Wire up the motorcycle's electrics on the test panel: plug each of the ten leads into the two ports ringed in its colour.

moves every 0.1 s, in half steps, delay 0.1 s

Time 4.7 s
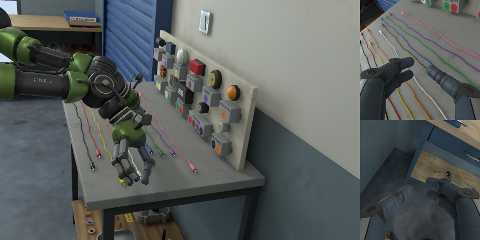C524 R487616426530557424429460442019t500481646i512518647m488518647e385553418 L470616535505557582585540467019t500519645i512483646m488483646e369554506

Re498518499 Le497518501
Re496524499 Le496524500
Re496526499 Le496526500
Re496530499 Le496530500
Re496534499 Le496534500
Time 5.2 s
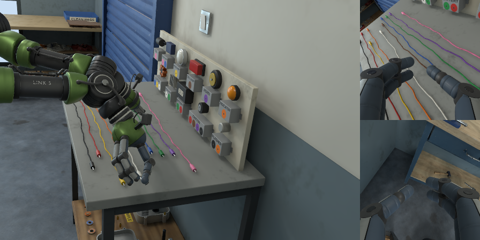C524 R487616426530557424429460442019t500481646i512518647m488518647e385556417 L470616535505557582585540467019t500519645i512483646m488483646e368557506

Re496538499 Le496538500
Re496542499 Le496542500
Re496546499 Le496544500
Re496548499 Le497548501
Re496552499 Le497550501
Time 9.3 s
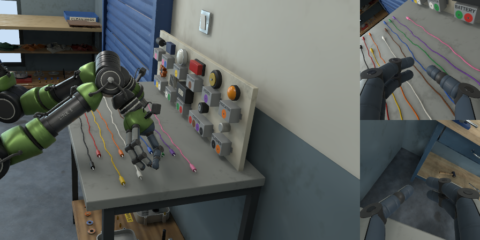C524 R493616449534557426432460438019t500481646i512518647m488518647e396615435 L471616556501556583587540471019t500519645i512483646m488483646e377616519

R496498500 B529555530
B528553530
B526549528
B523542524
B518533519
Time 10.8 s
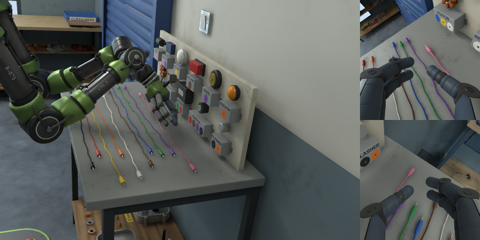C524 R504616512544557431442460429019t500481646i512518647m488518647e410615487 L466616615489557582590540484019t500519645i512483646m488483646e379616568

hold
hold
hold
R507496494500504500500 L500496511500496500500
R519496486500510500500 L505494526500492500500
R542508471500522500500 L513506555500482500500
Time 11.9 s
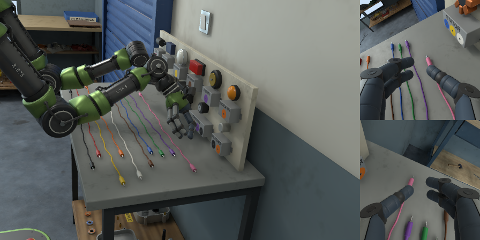C524 R519625501525557422426459447019t500481646i512518647m488518647e423609490 L471625635472557578591540503019t500519645i512483646m488483646e389611575

R537560472 L507560548
R520544482 L502544527
R507526492 L500526511
R501512496 L499514504498500499500
hold
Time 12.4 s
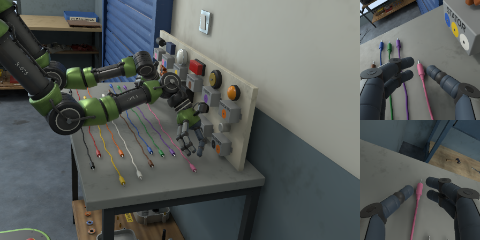C524 R524634498521557420422460451019t500481646i512518647m488518647e426608489 L472634641470557577591540507019t500519645i512483646m488483646e390610577

L498500499
hold
hold
R498506488 L493504508500494500500
R498514478 L488512514500490500500
R497526475 L486526518502488501500
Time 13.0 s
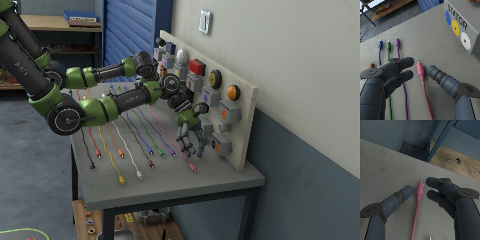C524 R524635497521557421423460451019t500481646i512518647m488518647e426608489 L472635642469557576591540508019t500519645i512483646m488483646e390610577

R497534480 L488534514502490501500
R496534488 L492534510
R499528493 L494526504500496500500
L497516501
hold
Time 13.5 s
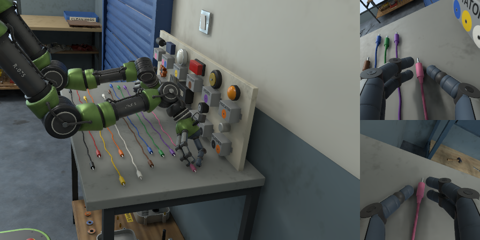C524 R524641494521557420423460451019t500481646i512518647m488518647e424610487 L470641644464557574591540513019t500519645i512483646m488483646e391610578

L498502499
Rt500499500
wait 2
R494504498499500504500t500504500i500495500m500495500 L496506499499500502500t500495500i500504500m500504500
R494508498498500506500 L495512496498500506500
R493510497496500509500t500504500i500495500m500495500 L495514496496500509500t500496500i500505500m500505500
R494512498496500511500t500504501i500495500m500495500 L495516496496500511500t500497501i500505500m500505500
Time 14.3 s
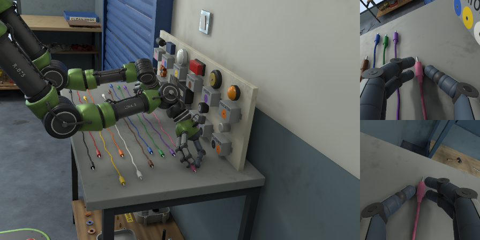C524 R524642494520557420423459451010t500486645i512514647m488514647e424609487 L470642644463556574590541513010t500513645i512486646m488486646e391609578

R494512498495500513500t500503501i500495500m500495500 L494516498495500513500t500497501i500505500m500505500
R497514497494500515500t500498501i500495500m500497500 L494518498492500514500t500503501i500505500m500501500
R495514496494502515500t500496501i500494500m500499499 L494516500492500514500i500505500m500500499
R495512496497502514500t500499501i500499500m500497499 L494516500492498514500i500505500
R495512496497500512500t500512495i500490495m500486494 Lt500498500i500504498m500507498
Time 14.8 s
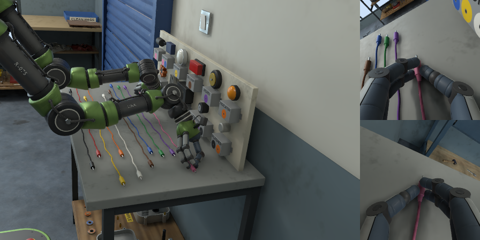C524 R524643494516555418426452453002t500491644i512508647m488512648e427608488 L470643644460555573587548512002t500508643i512492647m488486647e394607579

R495512496499500508500t500524486i500481489m500475488 Lt500485493i500514493m500519493
Rt500530479i500475484m500467481 Lt500475484i500522486m500529485
Rm500466480 Lt500474482i500523485m500534481
Ri500481488m500467482 Lt500475481m500533482
Lt500476483i500519488
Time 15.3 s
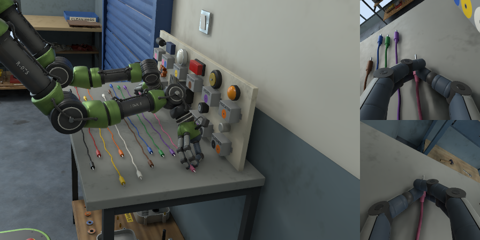C524 R524643494514555418428448453000t500497641i512499642m488513647e428607489 L470644644457555571585552512000t500502640i512500643m488486647e396606580

hold
hold
hold
R489492506 L490500498
R481474516 L486486499
R465436538 L478460502500504500500
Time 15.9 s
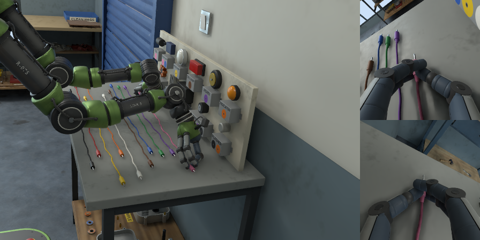C524 R523643494513555418429448453000t500497641i512498642m488513647e428607489 L469643644456555571584552511000t500502640i512501642m488486647e395607580

R452398561500498500500t500525483i500484490m500469483 L472434506501510498500
R436380591501490498500t500520488i500488493m500473487 L465420507500520496500t500480487i500514491m500529485
R426380615503480499500t500516491i500492495m500476489 L461420510500532496500t500485492i500510495m500525489
R424402636505466498500t500519488i500489493m500474487 L461432512500540496500t500490496i500506497m500521492
R426424647508454497500t500523485i500485491m500471485 L461442517500544496500t500491496i500505497m500519492
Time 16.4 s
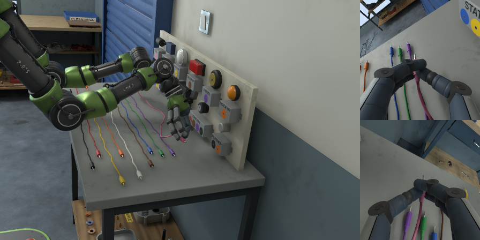C524 R511622513522556420433449446000t500496641i512500643m488513647e423607496 L463630646469557576586550498000t500503641i512500643m488487647e386612579

R429448650508442497500t500525482i500482489m500469483 L463452517500546496500t500492496i500505497m500516493
R432462649510436496500t500527481i500482488m500467482 L464458520500548496500t500490495i500506497m500517493
R436472644510432496500 L465464523500548496500
R438474639510428496500 L464468525500548494500
R440478633510426496500t500526481 L464472526500548494500
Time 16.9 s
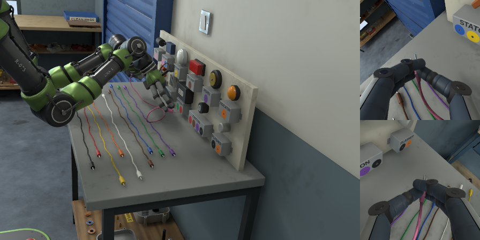C524 R499614543554560441462455419000t500497641i512498642m488513647e413609501 L457622650497558582583547469000t500503641i512499644m488487647e372618579

R444478630513426494500 L464476526499548493500
R444478629513426494500 L465478529499548493500
R444478629513426494500 L464480531500548496500
R445476631513426494500 L462484535500548496500
R444476635512428496500 L461486538500548494500
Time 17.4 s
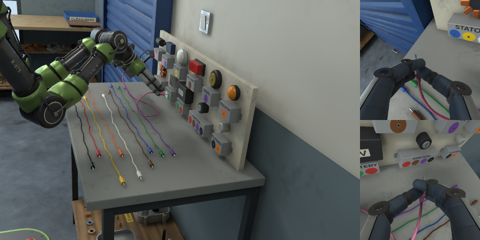C524 R489610571577560481506463407000t500497641i512498642m488513647e406611502 L451618657527558577569544443000t500503641i512499644m488487647e363620580

R441474642512430496500 L460490542499548493500
R440474650512434496500 L458490546499546493500
R438472660510442496500 L454488557500544494500
R435472668508452497500 L454488568500540496500
R435470674505466498500 L464492580500530496500
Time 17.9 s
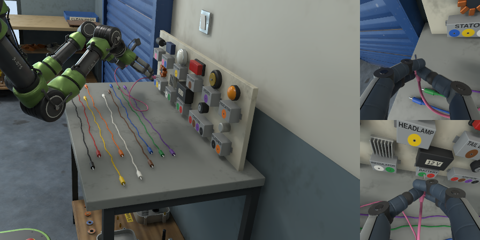C524 R479605600580558516541468415000t500497641i512498642m488513647e406609507 L444617665550557565552541425000t500503641i512499644m488487647e359620584

R437470679504478500500 L482498588499518497500
R449474682 L511506575500508500500
R469480675 L533510552
R511492640 L538510528
R549504597 L533506515
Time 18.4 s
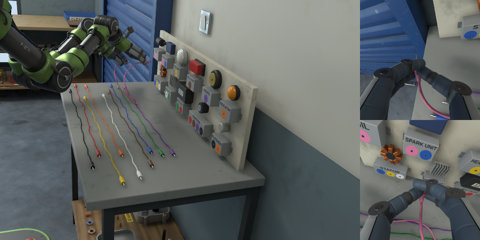C524 R470601639577557527551469420000t500497641i512498642m488513647e407588532 L445618681557557559544540419000t500503641i512499644m488487647e363616596

R563510553 L519502506
R556510527
R535506510
Rt500524483i500485490m500468483
Rt500520488i500489493m500473486
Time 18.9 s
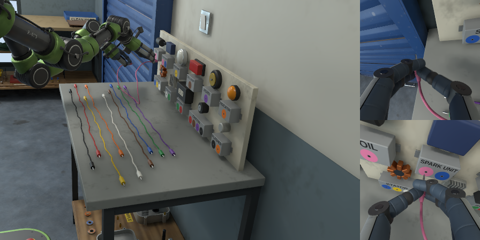C524 R479602647577558528552469420000t500497641i512498642m488513647e412576538 L448618682557557559544540420000t500503641i512499644m488487647e364616597

Rt500515492i500493496m500477489
R501498496t500510495i500497498m500482492
Rt500510495
hold
Rt500510495
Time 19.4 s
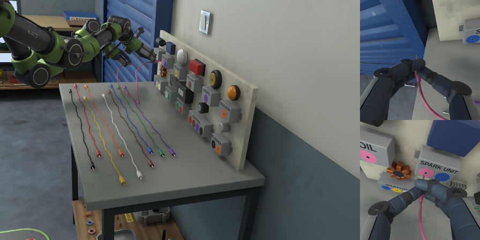C524 R479602647577558528552469420000t500496642i512501643m488512647e412576538 L448618682557557559544540420000t500503641i512499644m488487647e364616597

hold
R500496496 L500498496
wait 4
R501500496499502504500
R504500495497504507500
R506498496496506509500
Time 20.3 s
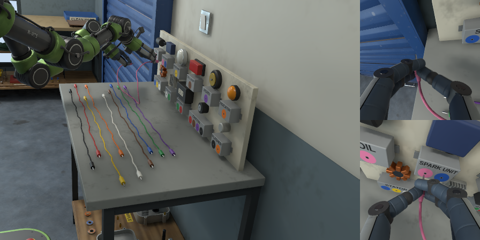C524 R480602647577558527552469420000t500496642i512501643m488512647e413576538 L448618681557557559544540420000t500503641i512499644m488487647e364616597

R507496499496506509500
R509496499497504507500
R510496502
R510498502 L499496497
R508498501
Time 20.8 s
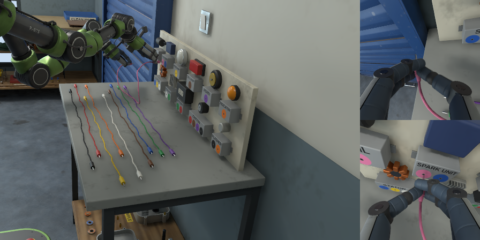C524 R482603647574563523551470419000t500496642i512501643m488512647e415569540 L448618681557557559544540420000t500503641i512499644m488487647e364616597

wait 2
Rt500514493i500492496m500480491
Rt500517490i500489494m500477489
Rt500520487i500487492m500474487
Rt500523485i500485491m500471485
R503498497t500527481i500481488m500467482
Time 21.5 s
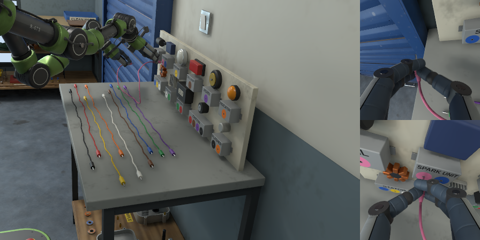C524 R482603648574563523551471419000t500497641i512499642m488512647e415568541 L448618681557557559544540420000t500503641i512499644m488487647e364616597

R508496497
R512496498i500483489
R516496498
R518498499
R519498497
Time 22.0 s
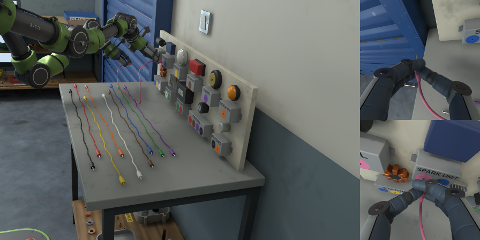C524 R484603648574563524551471419000t500497641i512497642m488512647e416566541 L448618681557557559544540420000t500503641i512499644m488487647e364616597

R520498497
R524498499
R524498499
hold
hold
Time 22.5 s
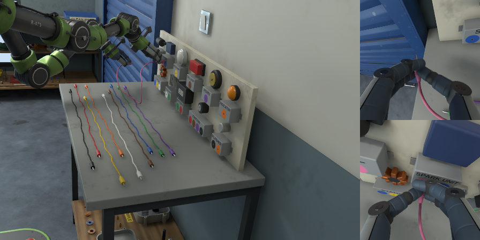C524 R485603649574564524551471419000t500497641i512497642m488512647e418563542 L447618681557557559544540420000t500503641i512499644m488487647e364616597

R515498495
hold
hold
R504498495
R496498494
R494498493
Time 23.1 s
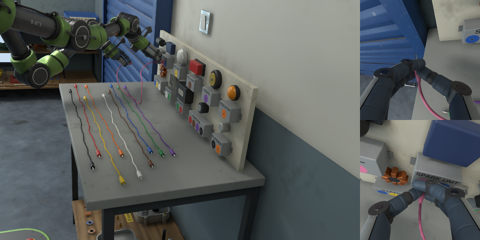C524 R485603649574564524551471419000t500496642i512497642m488512647e418563542 L447618681557557559544540420000t500503641i512499644m488487647e365616597

R494498493
R498498495
R503498497
R506498496
Rt500525482i500485490m500470483
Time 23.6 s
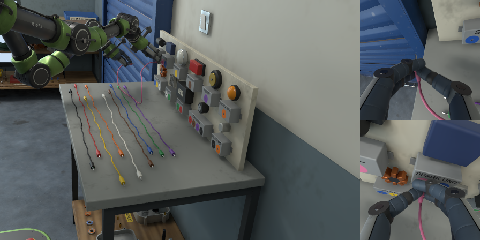C524 R485603649574563523551471419000t500496642i512497642m488512647e417564542 L448618681557557559544540420000t500503641i512499644m488487647e365616597

Rt500526482
Rt500527480i500484489m500468482
R503498497
hold
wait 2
Rt500515492i500492495m500483493 L500494494
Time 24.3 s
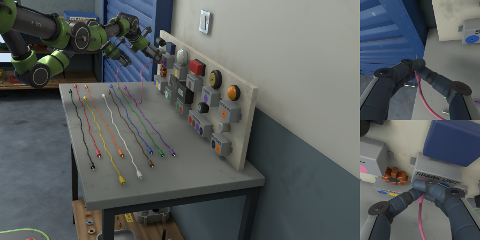C524 R485603649574563523551470419000t500497641i512497642m488512647e417563542 L448618681557557559544540420000t500503641i512499644m488487647e364616597

R500496496t500499500i500499500m500499500 L504488489500502500500
R490486492t500498500i500501500m500501500 L508478480500506500500
R475476486t500497500i500501499m500503500 L513470473500510500500
R446464468t500497500i500503499m500504500 L513464467500514500500
R419456448t500492501i500511501m500506499 L514460465501516498500
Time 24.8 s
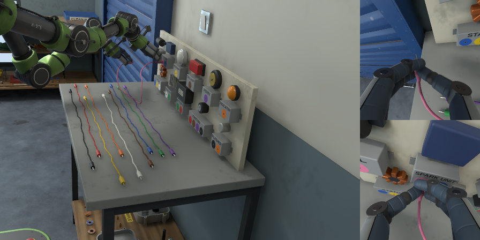C524 R483600647574563524551471419000t500494641i512500642m488515647e415569541 L450615678559557557540540418000t500503641i512499644m488487647e365615598

R406458417t500490503i500514503m500504500 L512462464501518498500
R409470382t500491503i500513504m500502500 L513462467500522500500
R437484350500506500500t500494503i500509503 L515462467500524500500
R480498328498514499500 L520462467500526500500
R521506319497528501500t500498501i500503501 L522462466500526500500
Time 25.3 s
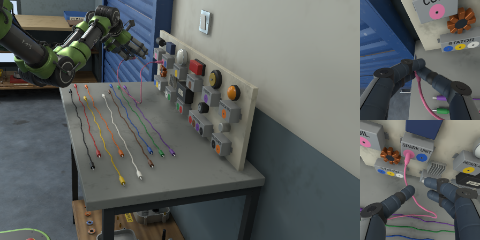C524 R468595629574563523550471419017t500483645i512515646m488518647e408589530 L452608672566557549530540413000t500503641i512499644m488487647e367614599

R548510321496544500500 L526460467500526500500
R561510331494558500500t500499500 L533464470500522500500
R562510344492566499500 L545470479500518500500
R561510354492572499500 L553480491500512500500
R559510362493576497500 L558494501500508500500
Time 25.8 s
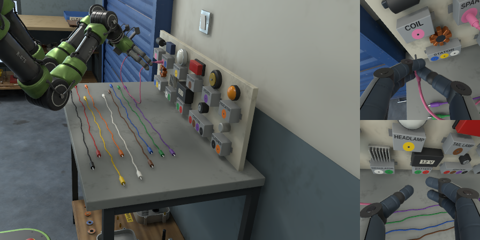C524 R478597592577563493518468407019t500481646i512517647m488518647e407603514 L461601666573557537515540410000t500503641i512499644m488487647e373610604

R558510366493580497500 L556504512
R556510370493580497500 L551506514
R558508370493580497500 L540506512
R558508370493580497500 L527502509
R559510369494578500500 L516502504
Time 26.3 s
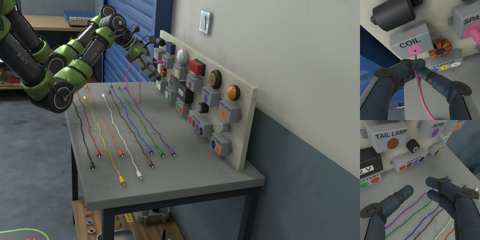C524 R489599567565561455472464411019t500481646i512517647m488518647e410603513 L470602669574557536513540409000t500503641i512499644m488487647e378607607

R559516364494576500500
R562530361494572498500
R562554357494568498500
R559584364494560498500
R550618380494546500500
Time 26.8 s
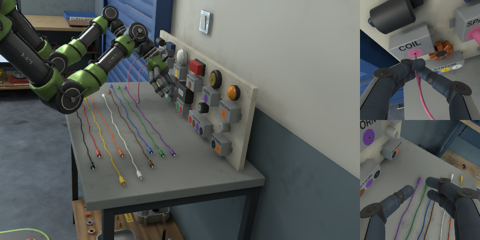C524 R501607537531558425430461441019t500481646i512517647m488518647e420602508 L471603669574557536513540409000t500503641i512499644m488487647e379606608

R539634402496530499500
R529632423498516499500
R520612444
R514582460
R508552475
